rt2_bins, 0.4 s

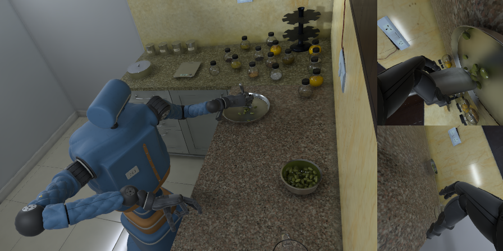R 556 -109 1011, 58 -5 -81, 42 87 24, 96, tips 17 -10 123, 29 104 124, 6 104 125, -13 40 66. L 307 671 954, -24 93 -30, -96 -27 -7, 58, tips 16 -6 124, 27 -83 125, 6 -78 124, -14 -43 56. Camera 1104 -411 1900, -61 49 -62, 74 63 -23

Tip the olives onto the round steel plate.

0 128 128 128 128 128 128 0 128 128 128 128 128 128 128 128 128 128 128 128 125 140 127 132 129 128 139 128 128 128 128 128 128 128 128 128 128 128 128
